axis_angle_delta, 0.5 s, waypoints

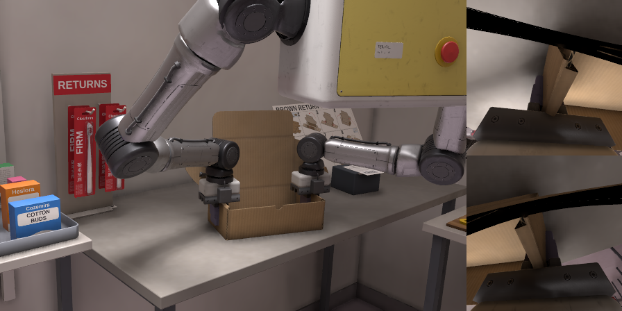R 437 -130 35, 1 0 -100, 2 -100 0, 9. L 429 135 32, 0 0 -100, 2 -100 0, 9. Base. Camera -763 542 496, 91 -34 -23, -34 -94 4

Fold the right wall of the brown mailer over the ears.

right position: -0.4 -0.3 -2.0; rotation: 0.36 0.93 0.00 0.5; gripper: 0.9
left position: -0.2 0.1 -0.9; rotation: -0.39 -0.76 -0.52 0.2; gripper: 0.6
base: 0.0 0.0 0.0
